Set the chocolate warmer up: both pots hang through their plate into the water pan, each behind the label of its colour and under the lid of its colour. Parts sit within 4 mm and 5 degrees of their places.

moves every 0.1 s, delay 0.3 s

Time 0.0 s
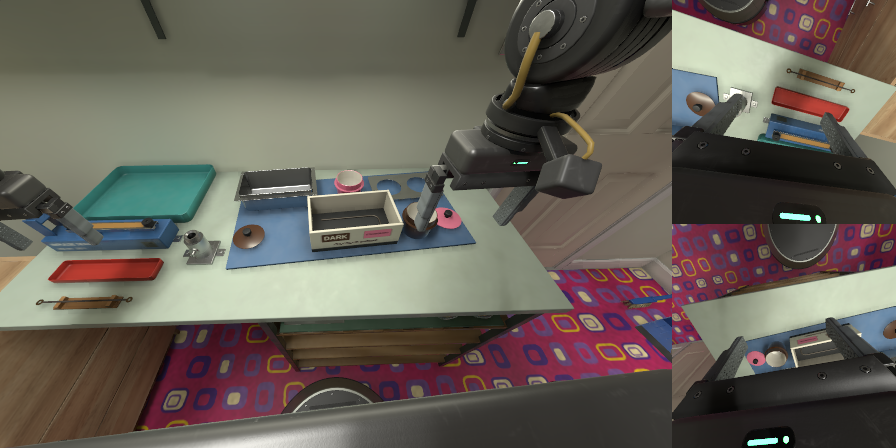C549 R545562305500600500400500491110e608491297 L377582311500600500400500491110e362496252

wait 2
L499499499
L498499498501501499500
L497499496501502498500
L495499495502503498500
L494499493502504497500
L493499492503505496500e492506482
L493499491504506496500e491507479
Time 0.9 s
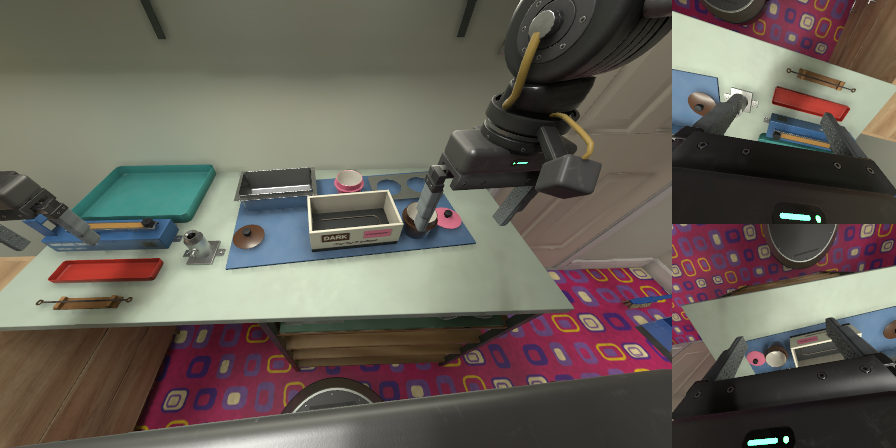C549 R545562305500600500400500491110e608491297 L377582310501600501400501493110e360497251

L494499491504507495500e489510478
L495501490505509494500e487515477
L495503490506510494500e487518475
L497504490507511493500e486521474
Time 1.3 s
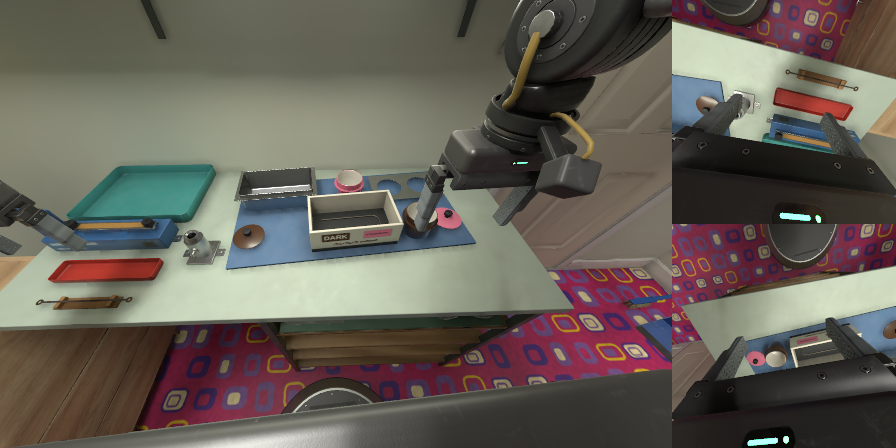C549 R545562305500600500400500491110e608491297 L374581307506600505400506499110e357499244

L499505491507513493500e486524476
L503506492509515492500e486528477
L506508494510517492500e486531478
L510509496511518491500e486535481
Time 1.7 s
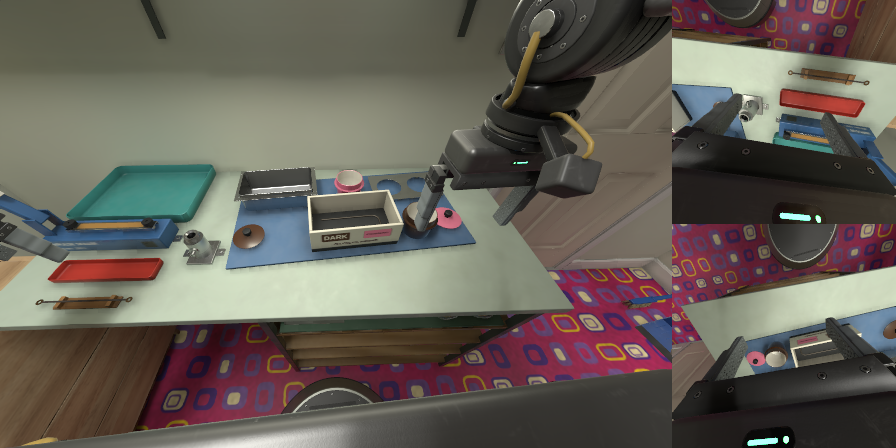C549 R545562305500600500400500491110e608491297 L372582303516598511402514514110e352507234

L514510499512520491500
L518510502514522491500
L523509505516524492500
L529507508518526492500e490546502
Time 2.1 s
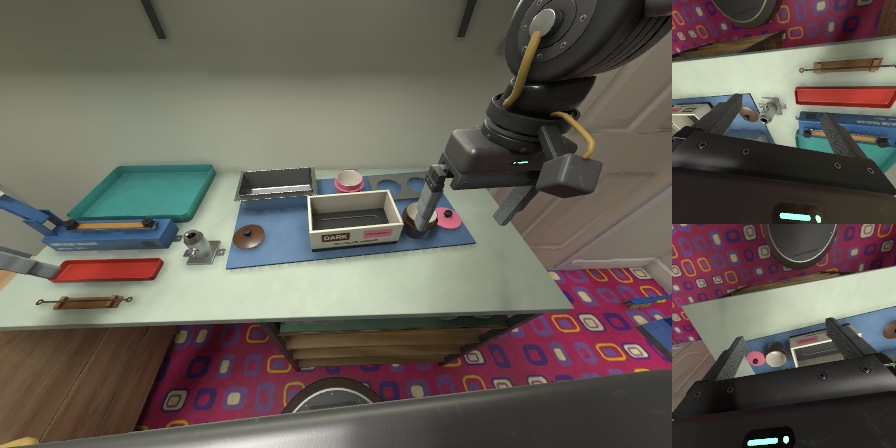C549 R545562305500600500400500491110e608491297 L374585301531593519410522538110e346519225

L533505511519528493500e491546510
L537503514521529493500e494544517
L542500515522531494500e496541523
L546495516524533495500e498537530
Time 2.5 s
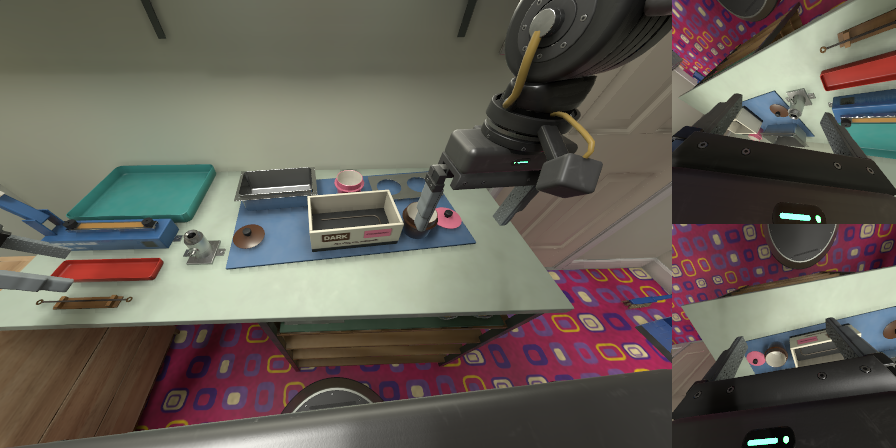C549 R545562305500600500400500491110e608491297 L383589302549583525431520570110e341536223

L550492515526534496500e500533536
L552488515527535497500e504527542
L553485513528535498500e506520547
L554482511529536499500e509511550
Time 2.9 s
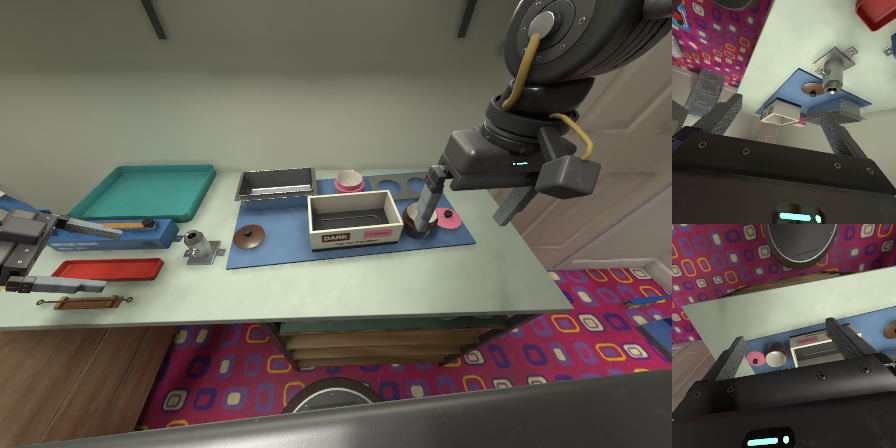C549 R545562305500600500400500491110e609491298 L399589308566571523468498595110e339553232

L555480507529537500500e513504553
L554479503529537501500e516496552
L552478499529537502500e519488551
L548479496529536503500e520481550
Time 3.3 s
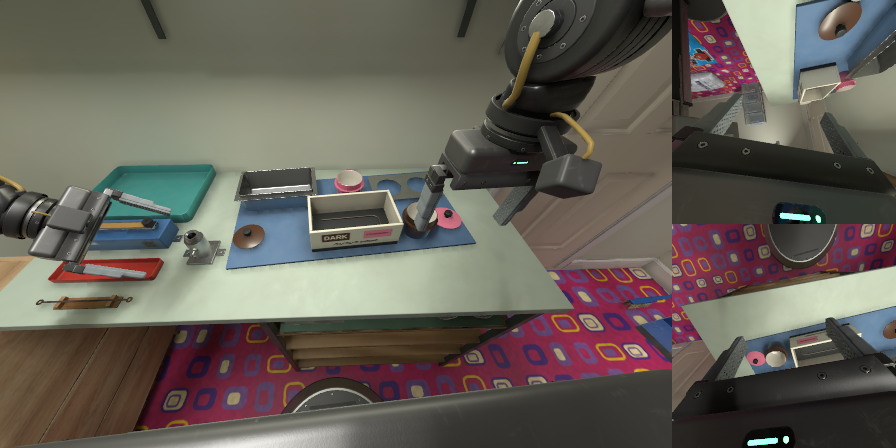C549 R545562305500600500400500491110e608491297 L421583313578561513516461591110e342562250

L545480492529536504500e522474547
L542482490528536505500e525467544
L538484488527536506500e527461540
L534487487526535507500e530457535
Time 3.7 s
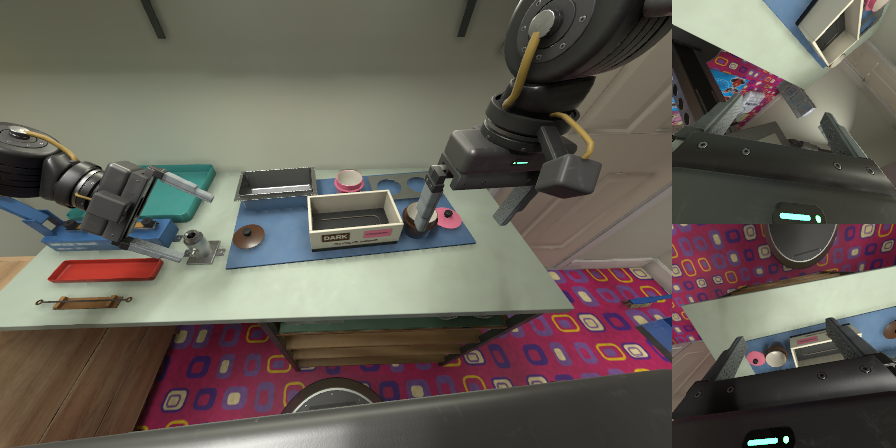C549 R545562305500600500400500491110e608490297 L442575313578562496555433549110e349557272

L529490486524533508500e530454528
L524492486523532510500e531451523
L519493486521531510500e532451518
L515495488519530511500e532450512
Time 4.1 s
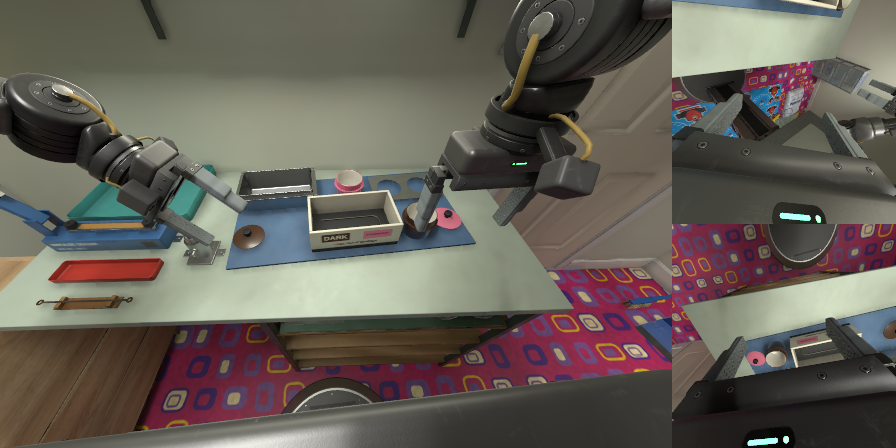C549 R545562305500600500400500491110e608491297 L457569309568572484571430489110e360543288

L511496489518528511500e532452507
L507498491516526512500e531454502
L504498492514524512500e530456498
L502498494512522512500e530458495
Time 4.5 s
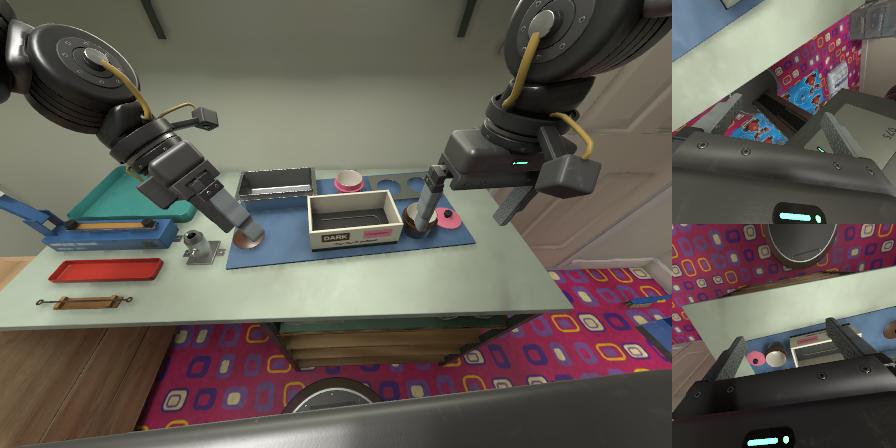C549 R545562305500600500400500491110e608491298 L465566304549585482563451440110e373523296

L500498495511519511500e528462493
L498499496510518511500e526465491
L497499497508516511500e524469490
L496499498507514510500e523473489
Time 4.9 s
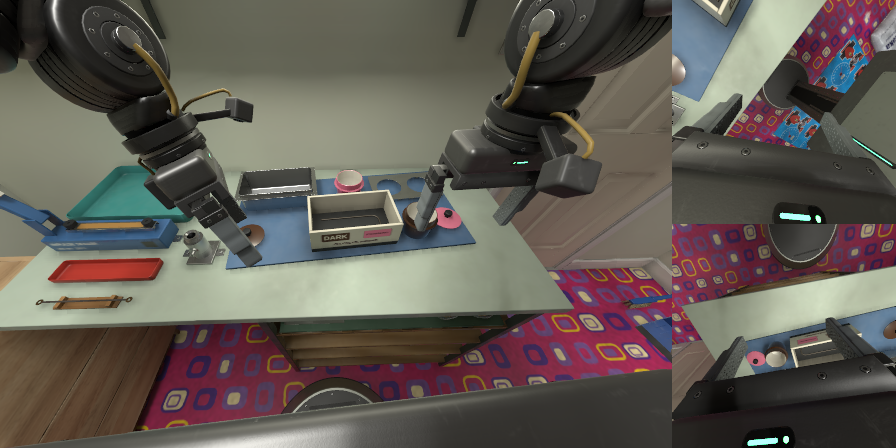C549 R545562305500600500400500491110e608490297 L468565300529595487544475414110e385505295

L496498499506511509500e520477489
L495498500505510508500e517480490
L496498500503508507500e514484491
L497498500502506505500e511488493
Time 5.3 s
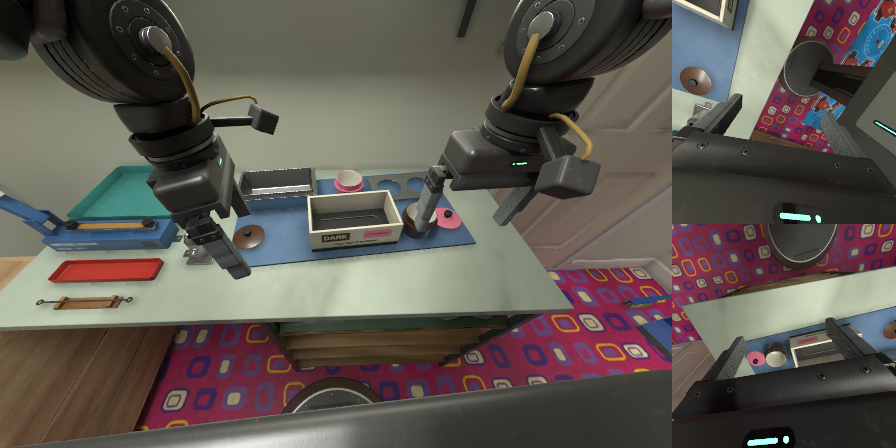C549 R545562305500600500400500491110e608491298 L467565299512599494525491404110e395492292

L498499500502504504500
L498499500
L499500500501501501500
hold
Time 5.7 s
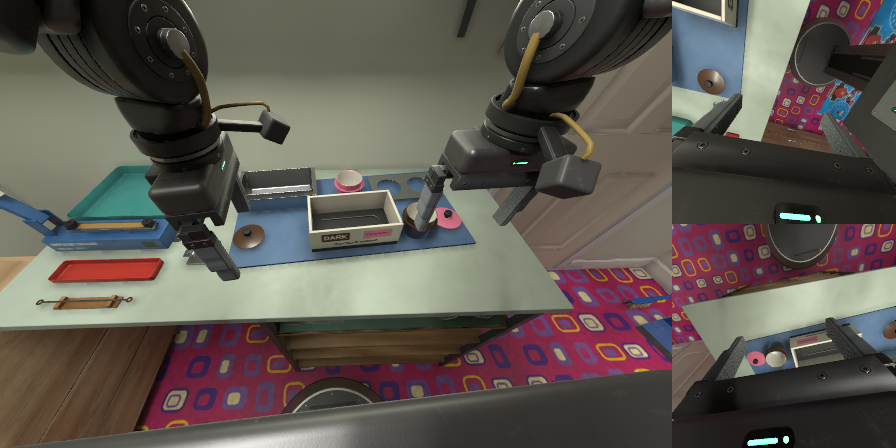C549 R545562305500600500400500491110e608491298 L465564299502600498514498401110e401486288

hold
R501501502500502500500 L500500499500500500460
R502502504500504500500e501498496 L500500499500500500460
R504504509500508500500e501495493 L500500500500500500460
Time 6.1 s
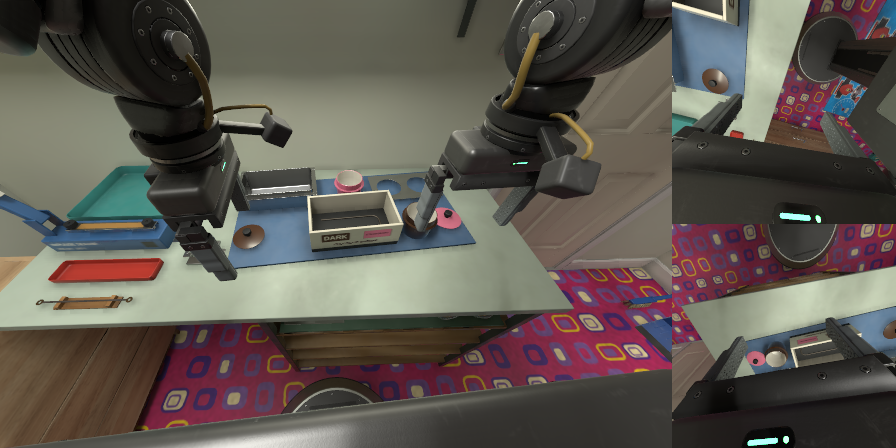C549 R545562305500600500400500491110e608491298 L465564299500600500512500401110e402485287

R505505513500512500500e501494492 L500499500500500500460
R507507518500516500500e501494493 L500500500500500500460
R508509521500519500500e500494493 L500500500500500500464
R509510523500520500500e500499498 L500501503
